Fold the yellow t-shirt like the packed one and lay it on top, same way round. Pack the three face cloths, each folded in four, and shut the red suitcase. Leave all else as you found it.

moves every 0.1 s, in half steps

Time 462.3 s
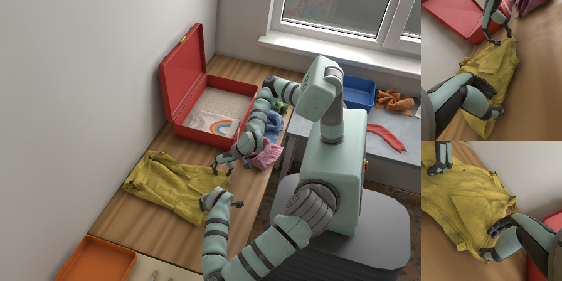C541 R523785527500600500402500520032t513517604i518561605m504562605e572725591 L509787479500600500543500410027t513481604i518441605m503441604e516745384

L504502499500500500500i500499500
Lm500499501
L502502499
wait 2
Rt500503500i500498500 Lt500497500i500501500
Rt501510498i500494499m500497499 Lt501491498i500505499m500502500
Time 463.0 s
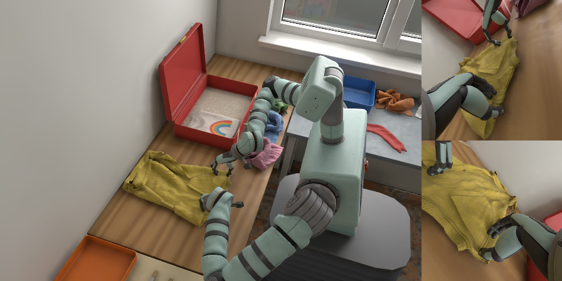C541 R523786527500600500402500520030t513518604i518560605m504562605e572726591 L509787479499600501543501410026t513480604i518441605m503441604e517746384

Rt501518496i499489498m500494499 Lt501485496i500509498m500504499
Rt501518495i499489497m500494498 Lt501486496i500509498m500504499
Rt501516495i499489497m500493499 Lt501486496i500509498m500505499
Rt501507498i500494498 Lt501492498
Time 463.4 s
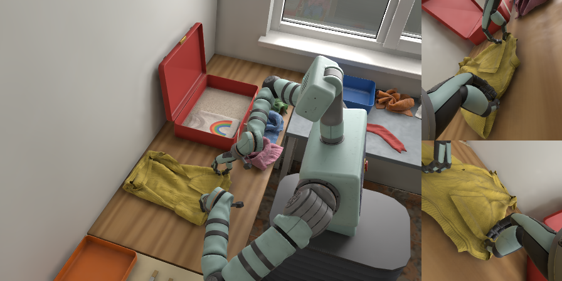C541 R523786527500600500402500520003t514536600i517549603m504555603e572726591 L509787479499600500543501410003t514464600i518451603m503446603e517746384

Rt501505499i500495499m500496500 Lt501491497i500507498m500505500
Rt500502500i500496500 Lt500494498
Rt500505499i500494499m500496500 Lt501492497i499507498m500504500
Rt500504499 Lt500493498
Rt501508497i500492497m500496499 Lt501490496i499509497m500504499
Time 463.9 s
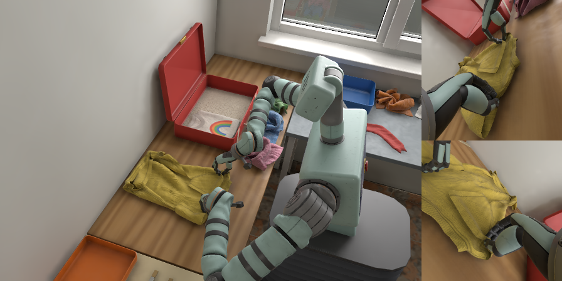C541 R523786527500600500402500520001t514536601i517549604m504550604e572726591 L509787479500600500543501410000t514464601i517451604m503450603e517746384

Rt500507498i500493498
Rt501511496i500489497m500496499 Lt502486494i500512496m500505499
Rt501512495i500489496 Li500513495
Rt502519490i499484493m500494498 Lt502481490i500516493m501507498
Rm500494498 Lt502479489i499517492
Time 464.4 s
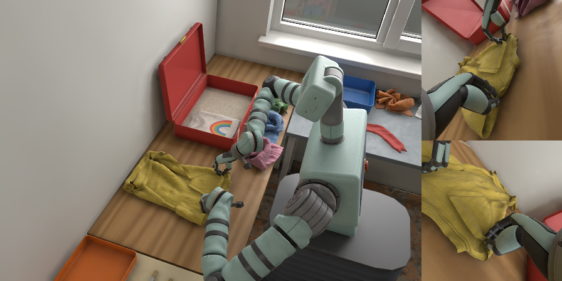C541 R523786527500600500402500520000t514537602i518548604m503547603e572726591 L509787479500600500543501410000t515463602i521452604m504453603e517746384

Rt502521489i498482492m500494498 Li497518492m501507497
Rm501494498 Lt501478489i494517493
Rt503522488i499481491m501494497 Lt503480489i495517492m500505498
Rt503522488m501493497 Lt503479489i494517492m500506498
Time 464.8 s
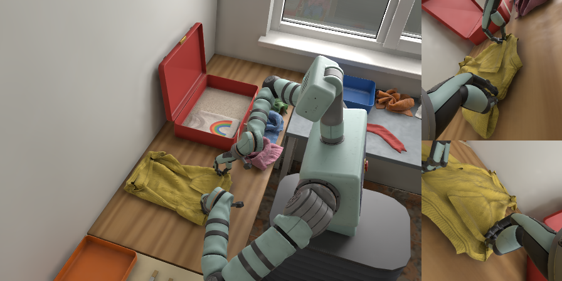C541 R523786527500600500402500520000t512538601i518546604m504546603e572726591 L509787479500600500543501410000t513459601i521454604m504455603e517746384

Lm500506498
Rt505522488i499482491 Li496518492
Ri500481491 Lm500507497
Lt504480489i496519491
Rt504523488
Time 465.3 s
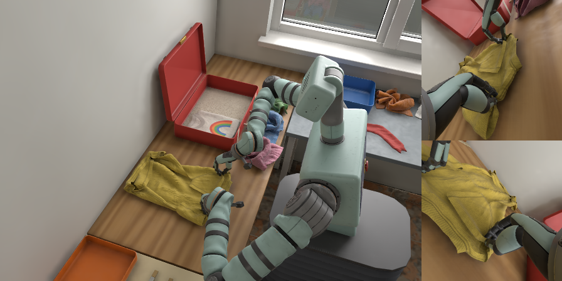C541 R523786527500600500402500520000t512538602i518547605m504546604e572726591 L509787479500600501543501410000t511459601i518453605m503456603e517746384

Lt506479488i498520490
Rm500492496 Lt506479488m501507497
Ri498480490
Rt505523487m500491496
R500498500i498480490
Rt504524487
R500498500
hold
Rt504524486
R500496500m500491495 L501500498
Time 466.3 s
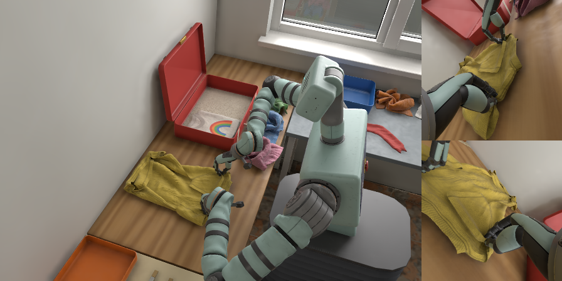C541 R523785527500600500402500520000t512538602i519546605m504546604e572726591 L509787479500600500543501410000t511460601i518453605m503456603e517746384

R500486500500498500500 L498488492
R501470498500494500500e495474506 L494472487499496498500
R501452498500490500500m501491496 L492454481500494500500
R499440498500490500500 L489440478500494500500
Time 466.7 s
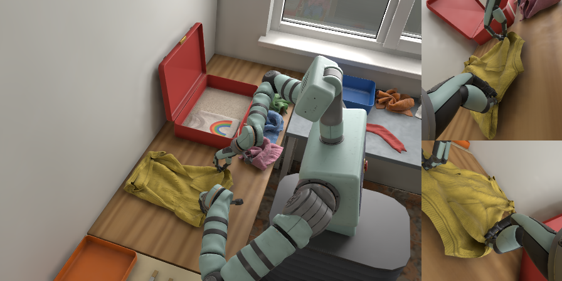C541 R522778527500600500401500514000t512538602i519546605m503545604e572720592 L507780476500600500546500411000t510459601i518453605m504456604e515742381

R499438498501490502500 L485434477500494500500
R498438499501488504500t505524486i498480490 L483434480501494502500
R492438500503490503500 L481436485502494506500
R487438500504492505500i498480490 L476436489502492508500
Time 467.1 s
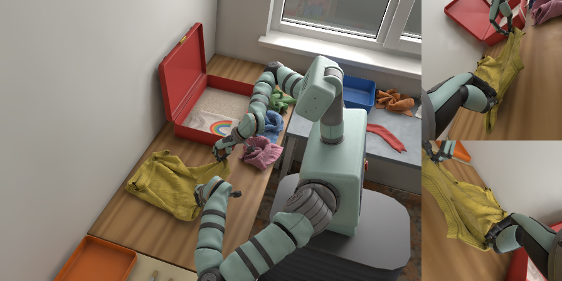C541 R520765527498600501400498507000t511538602i517546605m503545604e572711594 L503766472497600501550503413000t510459601i518453605m504456604e512731378

R482440501502492508500 L472436490502492508500
R478440503502492508500t505525486 L470438492502494508500
R474440504504492507500 L467438495502494508500
R470442505504492507500e498462499 L465438496502492508500
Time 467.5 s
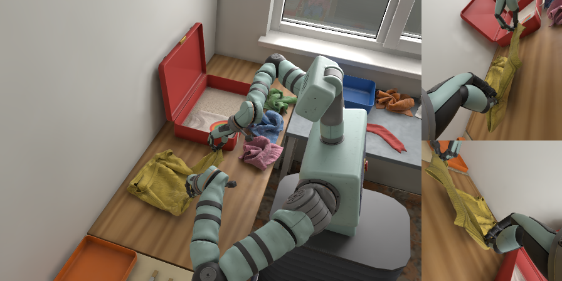C541 R515752527492600503400492500000t511538602i518546605m503545604e572703594 L495752471491600503554507416000t510459601i518453605m504456604e510722376

R470442505502492508500 L464440499504492507500
R471442507502492508500m501491495 L464440499504494507500
R469442507503494510500 L466440500502494508500
R468442506503496510500 L465442502502494508500
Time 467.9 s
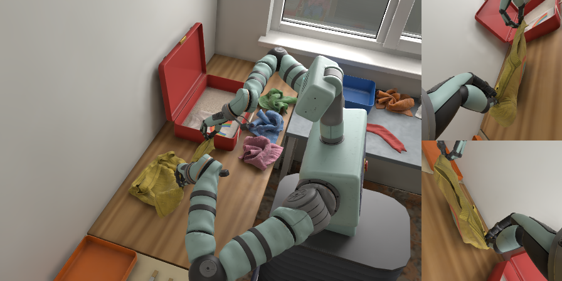C541 R507739529486599505401486495000t511538602i518546605m502545604e572696594 L487739471486599505558512419000t510459601i518453605m504456604e508714377

R469442507504498507500 L464442505504496507500
R467444508504498507500 L461442504504496507500
R463444509502498508500 L461444504505494509500
R461444510503498510500 L462444505505494509500
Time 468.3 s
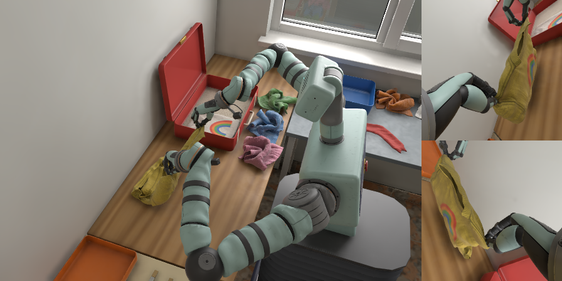C541 R498727531481598507402481493000t511538603i518546605m502545604e571691593 L477727472480598508560518422000t511460601i518453605m504456604e506709379

R461444510503498510500 L460444506502496508500
R461444510502498508500 L458444507502496508500
R459446510504498507500 L459446509505494509500
R458446513505498509500 L459446509505494509500
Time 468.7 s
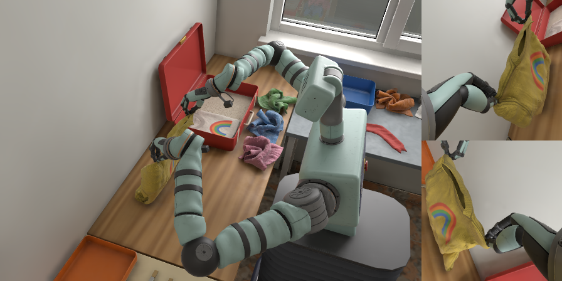C541 R489715533475596509403476491000t511538603i518546605m502545604e568687590 L468715474475596509562524425000t511460601i518453605m504456604e503705383

R460446512503498510500 L459446510505496509500
R460446512503498510500 L459446510505496509500i498521490
R460446514503498510500 L459446510504496507500
R460444514503498510500 L462446512502496508500m500508496
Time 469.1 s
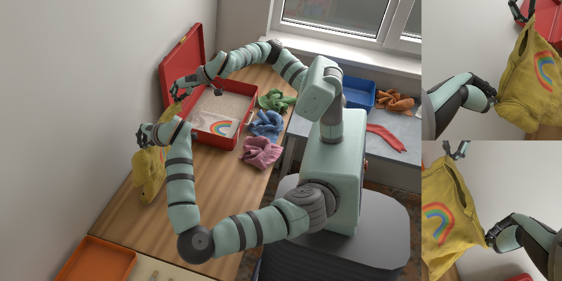C541 R479704536469594511405470489000t511538603i518546605m502545604e565685588 L458704476470595511562529427000t511460601i519454605m504456604e500701388

R460444514503500510500 L462446512503496510500
R462446514502500508500 L460444514505496509500t505478487
R462446514502500508500 L460444514505496509500
R461448516503500510500 L462446514505498509500
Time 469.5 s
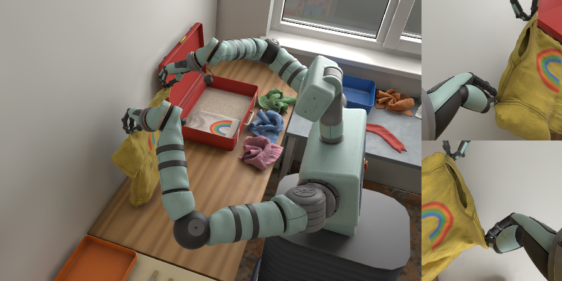C541 R469692540464593512407465488000t511538603i518546605m502545604e561682584 L448692480464592513563534430000t511460601i519454605m502458603e498697396

R461446516503500510500 L462446514505498509500
R460446514503500510500 L460446512504496507500
R461446516503500510500 L460448512504496507500
R463450516503500510500 L460450514503498510500
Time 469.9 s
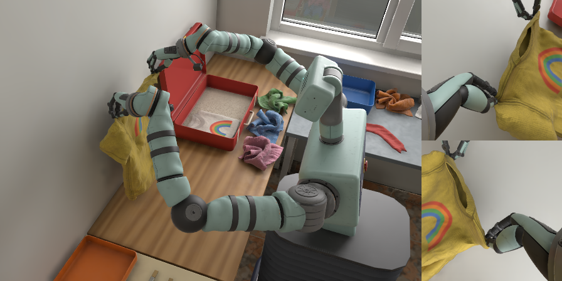C541 R459681543459590514409460487000t511538603i518546605m502545604e557679579 L438681483459590515562539432000t511460601i519454605m502458603e496693404

R470458511504502507500 L470458511502498508500
R480470508502502506500 L480468508502498506500
R491482505501500504500 L490482503
hold
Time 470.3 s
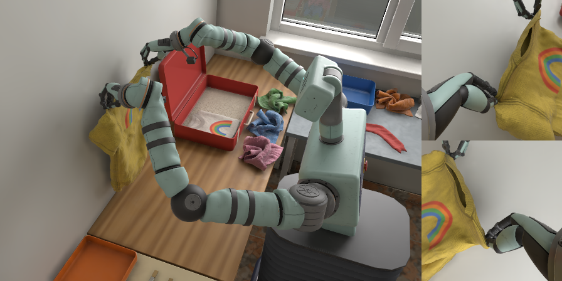C541 R455676545456589515410458487000t511538603i518546605m502545604e554678574 L434676484456589515561542433000t511460601i519454605m502458603e496689410

L504496499
hold
hold
hold
